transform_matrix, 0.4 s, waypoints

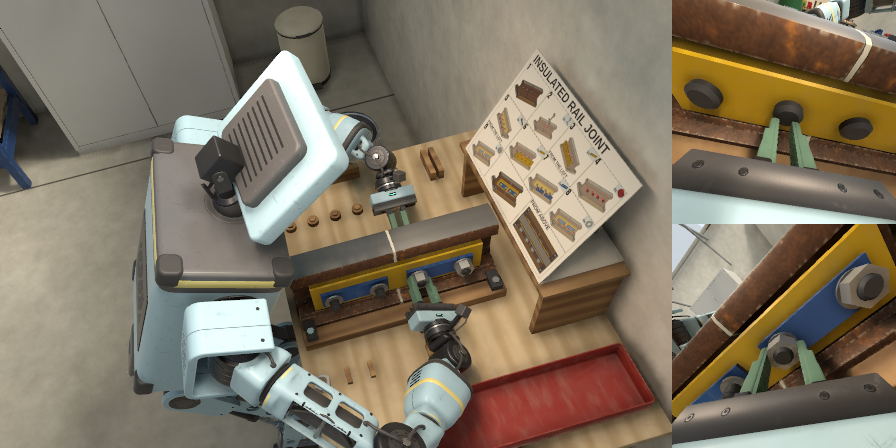R 468 -66 99, 0 100 0, 88 0 -48, 36. L 471 77 97, 1 -91 -42, -100 -2 1, 16. Base. Camera 252 -766 1316, 4 61 -79, 97 -22 -12
right matrix: 0.481 0.877 -0.003 0.468 0.003 0.002 1.000 -0.066 0.877 -0.481 -0.002 0.099; gripper: 0.036
left matrix: 0.019 -1.000 0.011 0.471 -0.424 -0.018 -0.905 0.077 0.905 0.012 -0.424 0.097; gripper: 0.016
base: 0.000 0.000 0.000

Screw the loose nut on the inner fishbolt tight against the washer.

right matrix: 0.989 0.149 -0.004 0.466 0.003 0.005 1.000 -0.066 0.149 -0.989 0.005 0.103; gripper: 0.029
left matrix: 0.019 -1.000 0.011 0.470 -0.422 -0.018 -0.906 0.072 0.906 0.012 -0.422 0.097
base: -0.001 0.000 0.000
